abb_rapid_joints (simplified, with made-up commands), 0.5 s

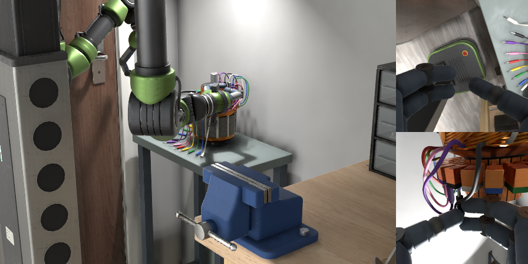R joints -47 -5 85 -101 -50 16, 528 106 181, 78 62 3, -62 78 0, 0, tips 0 -7 128, 12 8 131, -12 3 131. L joints 16 -15 140 21 -103 145, 334 272 209, -18 8 -98, 86 -47 -19, 13, tips 0 16 130, 12 -14 131, -12 -14 131. Torso joints 665. Base. Camera -619 -1354 672, 55 77 -32, 81 -59 -1
T_ROB_R: MoveAbsJ [-46.9,-5.3,85.3,-100.6,-49.6,15.5], v10, fine, tool0;
T_ROB_R: g_MoveTo 0.0;
T_ROB_R: Set_thumb [0.0,-7.2,128.4];
T_ROB_R: Set_index [11.5,8.2,131.5];
T_ROB_R: Set_middle [-11.5,3.4,130.5];
T_ROB_L: MoveAbsJ [16.0,-15.0,140.3,20.8,-103.2,144.7], v10, fine, tool0;
T_ROB_L: g_MoveTo 13.3;
T_ROB_L: Set_thumb [0.0,16.0,129.7];
T_ROB_L: Set_index [11.5,-14.4,130.8];
T_ROB_L: Set_middle [-11.5,-14.4,130.8];
Set_torso [665.4];
Set_base [0.0,0.0,0.0];

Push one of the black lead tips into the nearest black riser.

T_ROB_R: MoveAbsJ [-46.8,-4.8,83.1,-102.0,-49.9,17.7], v20, fine, tool0;
T_ROB_R: g_MoveTo 0.4;
T_ROB_R: Set_thumb [0.0,13.8,110.4];
T_ROB_R: Set_index [11.5,-11.3,118.0];
T_ROB_R: Set_middle [-11.5,-13.1,118.1];
T_ROB_L: MoveAbsJ [16.0,-15.0,140.2,20.8,-103.2,144.7], v10, fine, tool0;
T_ROB_L: g_MoveTo 13.4;
T_ROB_L: Set_thumb [0.0,16.2,130.0];
T_ROB_L: Set_index [11.5,-14.5,130.7];
T_ROB_L: Set_middle [-11.5,-14.5,130.7];
Set_base [-0.1,0.0,0.0];
